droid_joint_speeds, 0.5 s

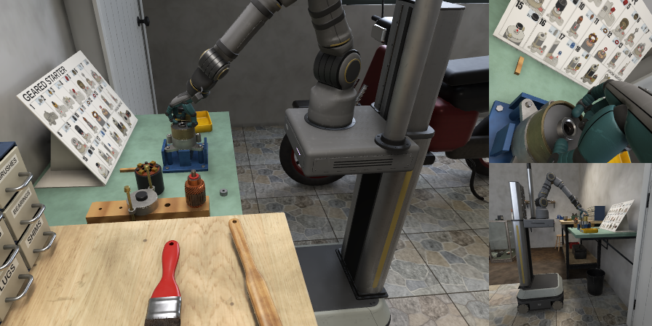R joints -32 19 -27 122 -51 18 85, 494 2 940, 0 0 -100, 87 -50 0, 20, tips 14 17 91, 14 62 91, 5 37 62. Torso joints 578. Base. Camera 406 919 1379, -8 -84 -53, -100 10 0

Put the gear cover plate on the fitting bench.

[-0.01, 0.03, -0.01, 0.00, -0.02, -0.02, 0.04, 0.84, 0.000, 0.008, -0.001, 0.000, -0.009, -0.001, 0.000, 0.000, 0.000, -0.001, 0.000, 0.000, 0.000]
